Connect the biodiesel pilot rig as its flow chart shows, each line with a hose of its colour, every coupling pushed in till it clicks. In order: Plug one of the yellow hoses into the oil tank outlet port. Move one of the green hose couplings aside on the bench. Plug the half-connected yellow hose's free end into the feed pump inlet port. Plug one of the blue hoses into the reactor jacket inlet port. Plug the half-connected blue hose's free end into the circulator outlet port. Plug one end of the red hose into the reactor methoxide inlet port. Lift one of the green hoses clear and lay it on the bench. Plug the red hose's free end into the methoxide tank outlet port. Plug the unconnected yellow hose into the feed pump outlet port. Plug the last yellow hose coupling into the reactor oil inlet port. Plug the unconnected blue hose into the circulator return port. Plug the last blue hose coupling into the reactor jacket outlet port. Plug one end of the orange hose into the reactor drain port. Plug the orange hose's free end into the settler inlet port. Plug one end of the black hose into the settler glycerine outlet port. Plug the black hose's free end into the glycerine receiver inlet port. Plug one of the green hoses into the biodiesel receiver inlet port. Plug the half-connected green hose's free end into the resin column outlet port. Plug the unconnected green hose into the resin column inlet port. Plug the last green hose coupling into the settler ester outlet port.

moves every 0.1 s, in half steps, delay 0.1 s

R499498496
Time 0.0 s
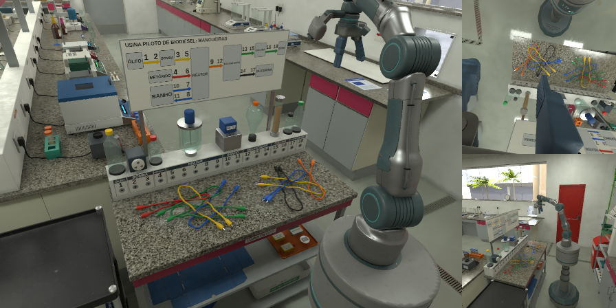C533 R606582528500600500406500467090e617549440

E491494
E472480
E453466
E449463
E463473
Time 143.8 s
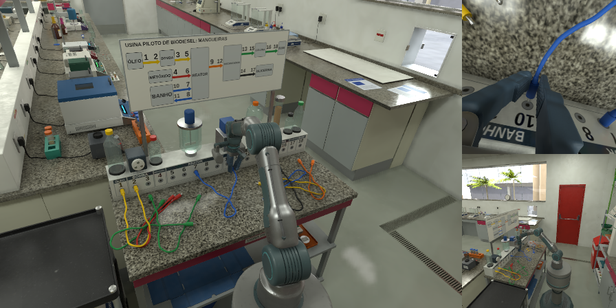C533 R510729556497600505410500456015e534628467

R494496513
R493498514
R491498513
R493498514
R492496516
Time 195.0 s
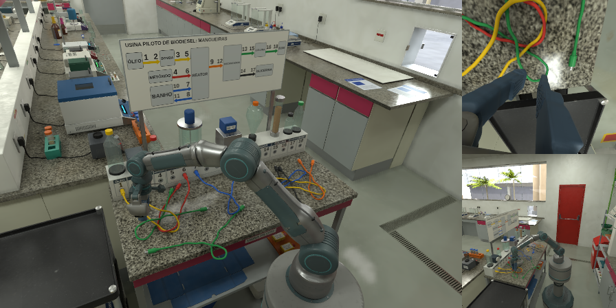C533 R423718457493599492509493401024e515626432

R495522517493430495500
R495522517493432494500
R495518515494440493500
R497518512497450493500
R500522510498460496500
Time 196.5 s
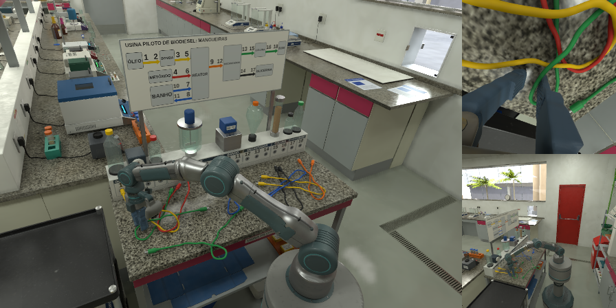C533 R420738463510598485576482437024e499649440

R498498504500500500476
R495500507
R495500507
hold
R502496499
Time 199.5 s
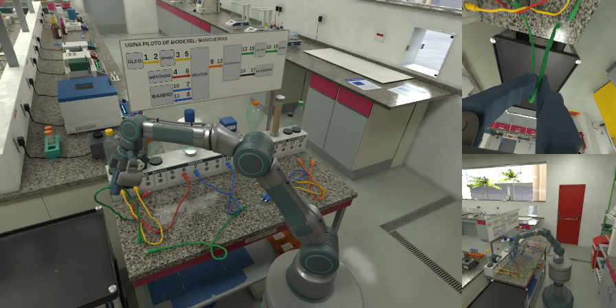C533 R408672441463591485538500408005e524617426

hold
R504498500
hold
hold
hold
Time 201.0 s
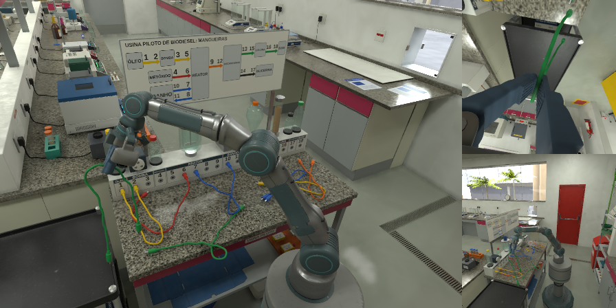C533 R407648439452586485531500405005e527615425

hold
R503456497498504506500
R500418494496506511500
R501394492498508514500
R499398491498508514500
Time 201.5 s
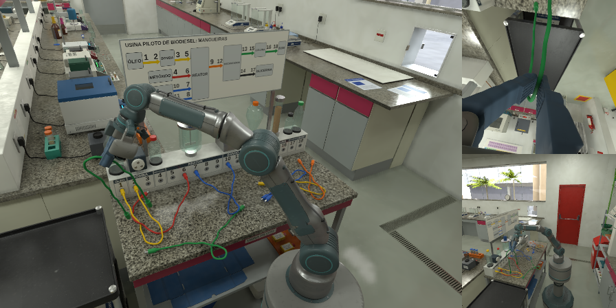C533 R407638439447584485528500404005e527614425

R498400493496508513500
R498406493496506513500
R499424496497506512500
R501444494498504508500
R501456496499502506500
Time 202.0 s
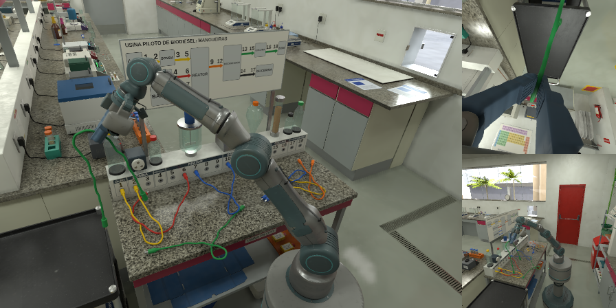C533 R406615438438577487522500402005e522618426

R501468496499502506500e434564518
R503486497e457546511
Re481520504
hold
hold
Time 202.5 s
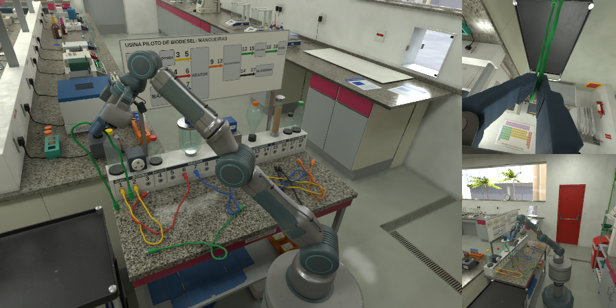C533 R405610437436575487521500402005e511629429

hold
R506498499
hold
hold
hold
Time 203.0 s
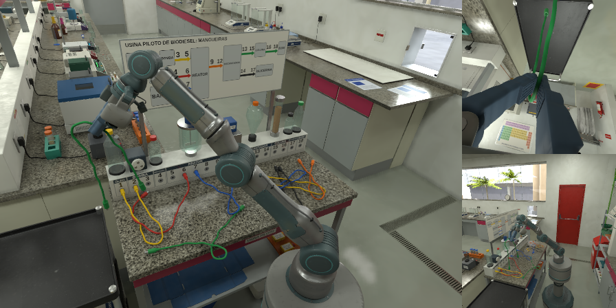C533 R406610437436575487521500402005e511629429

hold
hold
hold
hold
hold
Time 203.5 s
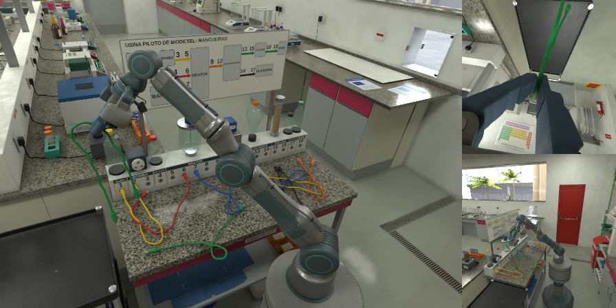C533 R406610437436575487521500402005e511629429

hold
hold
hold
hold
hold
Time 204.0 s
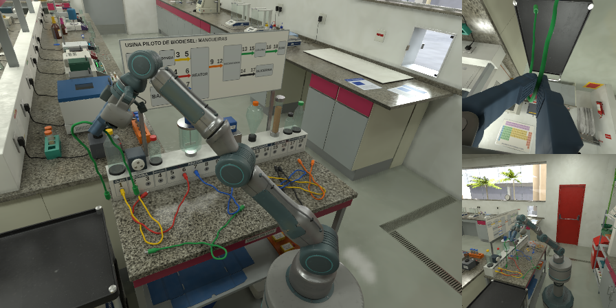C533 R406610437436575487521500402005e511629429

hold
hold
hold
hold
hold
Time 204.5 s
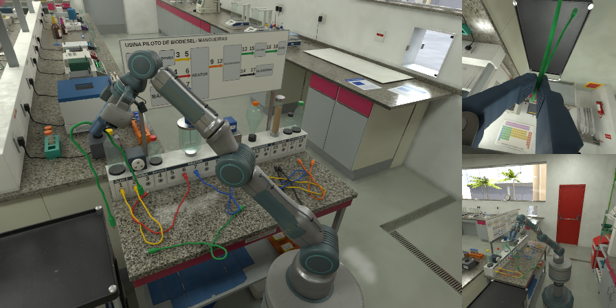C533 R406610437436575487521500402005e511629429

hold
hold
hold
hold
hold
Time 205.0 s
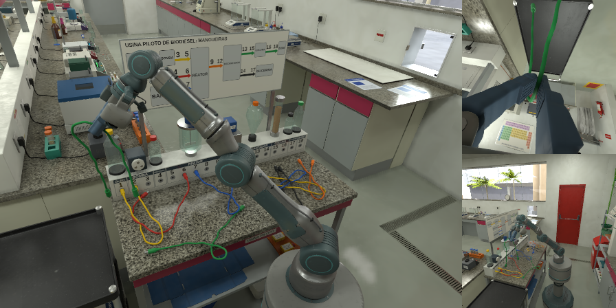C533 R406610437436575487521500402005e511629429

hold
hold
hold
hold
hold
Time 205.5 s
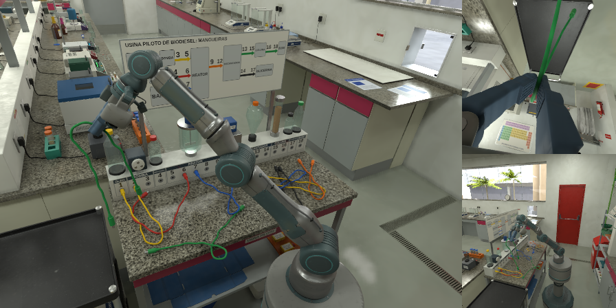C533 R406610437436575487521500402005e511629429

hold
hold
hold
hold
hold
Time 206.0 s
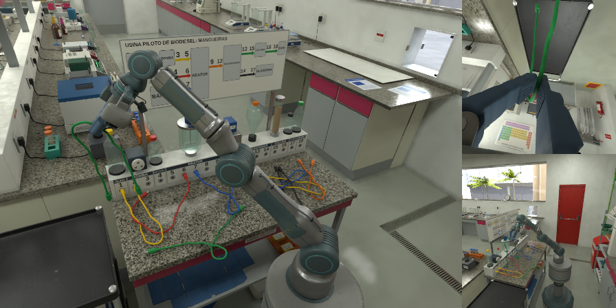C533 R406610437436575487521500402005e511629429

hold
hold
hold
hold
hold
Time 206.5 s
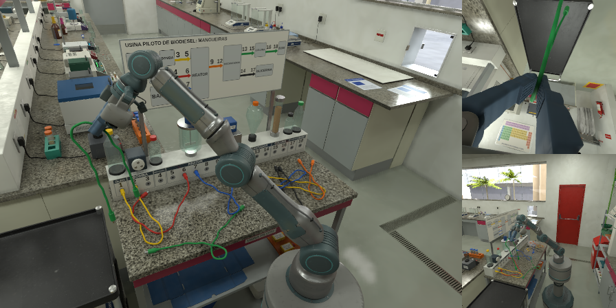C533 R406610437436575487521500402005e511629429

hold
hold
hold
hold
hold
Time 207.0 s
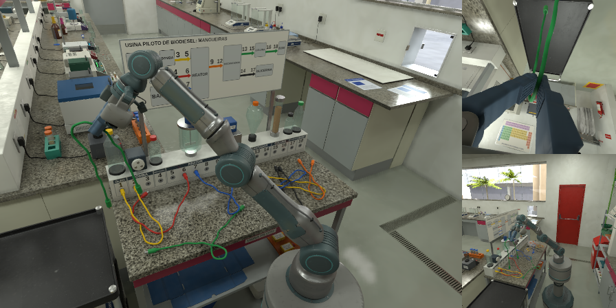C533 R406610437436575487521500402005e511629429

hold
hold
hold
hold
R512496503500502500500e547452490
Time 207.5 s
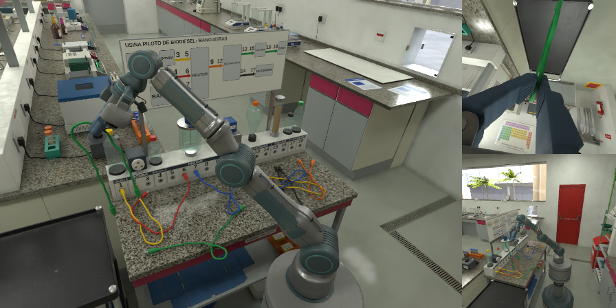C533 R406610437436575487521500402005e511629429

R525500507
R541500511502502500500
R548504516502504500500
R563512530501508496500
R588514540501510496500
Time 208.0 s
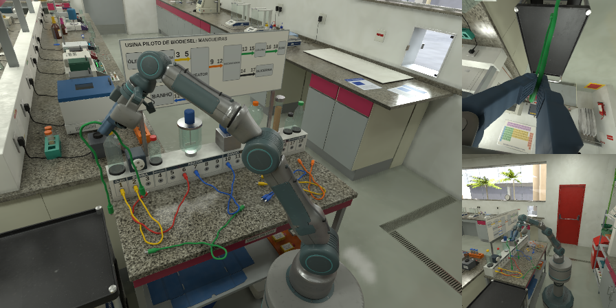C533 R412611440436576488518500402005e529613425

R602514545501510494500
R604516545501510492500
R596522547501510490500
R595524548501512490500
R595524551501512488500
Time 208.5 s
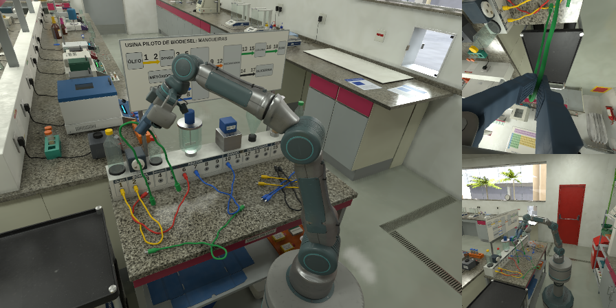C533 R436617452439579494510500400005e555601421

R594524552501512486500
R591528554501512484500
R589530556501514484500
R589532558500514482500
R586532556500514482500
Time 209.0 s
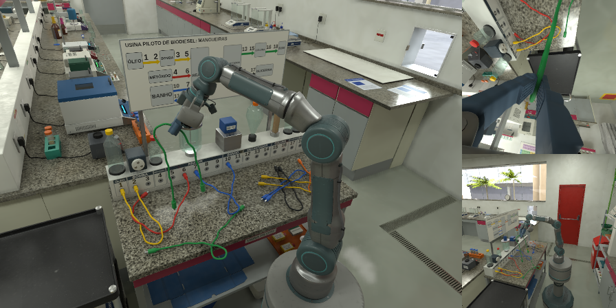C533 R459625467447585501498500400005e569598418

R579532554502514482500
R575530550501514482500
R572530549499512482500
R571528549498512482500
R570530550498512482500
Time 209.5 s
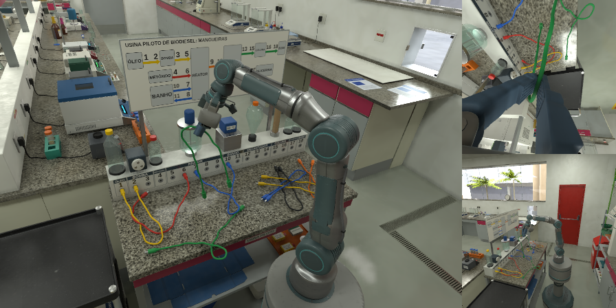C533 R479634480461592505487500401005e573597418

R571530547498512482500
R570532545499512482500
R570538538499508482500
R565548528499502484500
R558560512497496484500
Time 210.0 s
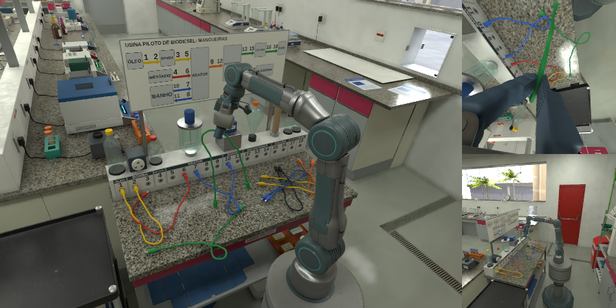C533 R496643492475597505478500402005e574597419

R548568494499488486500
R536572478499482486500
R526572465500478488500
R519574461499476490500
R510574459499474492500
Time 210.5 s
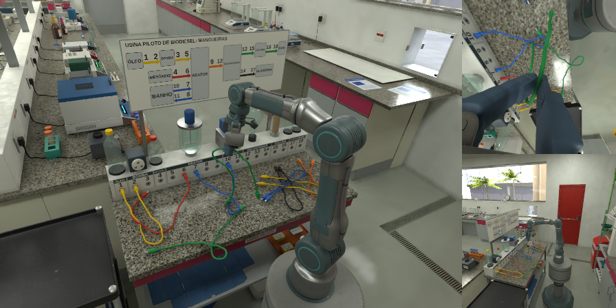C533 R506662488486599502492501400005e577597417

R504576460498476494500
R494574462498478494500
R485574463498482494500
R475572464498484496500
R466570464498484498500
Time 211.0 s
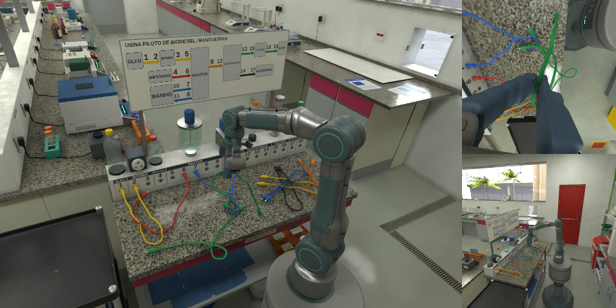C533 R504682479492600498512499401005e576597416

R458568466496486497500
R451568465496488499500
R448570465496490499500
R446572464496488499500
R445574464496488499500
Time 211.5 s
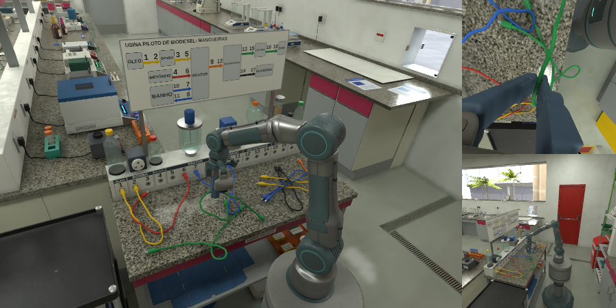C533 R492701470495600495523496403005e567598422

R446574463496488499500
R446572464496488499500
R446572465496488499500
R446572465496488499500
R450568467497490501500
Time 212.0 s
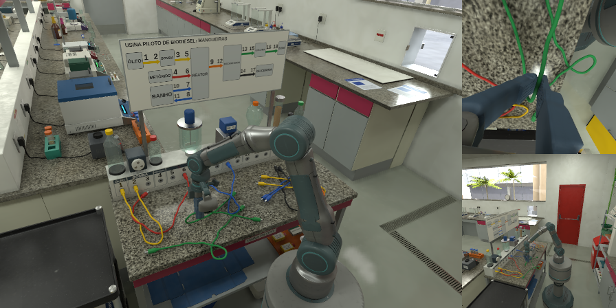C533 R477721461498600491534492406005e549604429

R458558471497490501500
R467546476497492501500
R475532483498494499500
R485520489
hold
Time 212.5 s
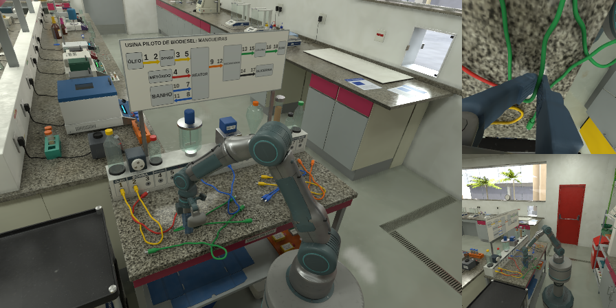C533 R467734455500599489540490409005e535611431

R501500498
hold
hold
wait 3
R500496500
hold
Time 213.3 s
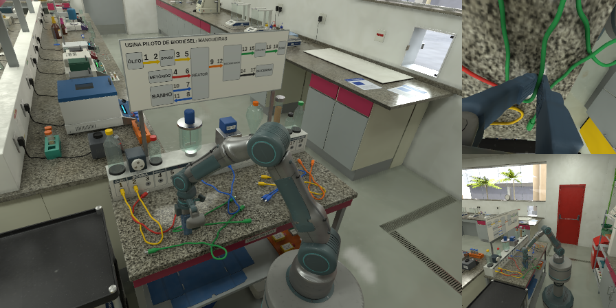C533 R466735455500599489540490409005e534612432

hold
hold
R503498497500500500521
R504496495
R505494494
R505492494
